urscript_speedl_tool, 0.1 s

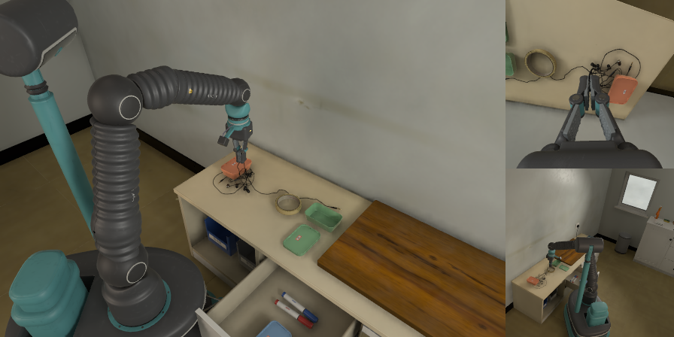R -68 689 953, -1 100 0, -90 -1 44, 1. Camera 1282, -3 61 79, 100 4 0

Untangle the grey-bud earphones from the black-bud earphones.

speedl(in_tool([0.077, -0.125, 0.082, 0.05, 0.04, -0.37]), a=5)
rq_move(255)
